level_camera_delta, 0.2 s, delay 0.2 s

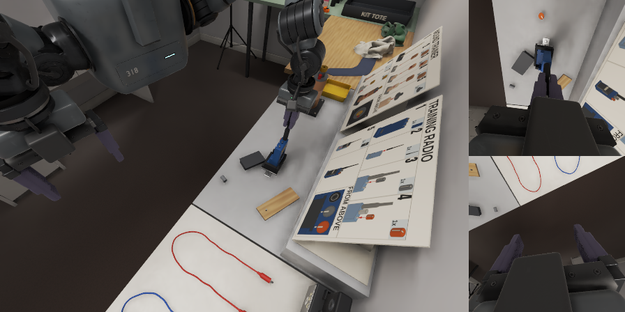R -244 288 189, 0 100 0, -71 0 -71, 94. L 174 463 483, 0 100 0, 83 0 -56, 8. Base. Camera 673, 0 80 60, 100 0 0

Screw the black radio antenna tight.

R500500500 L501500500500600501515
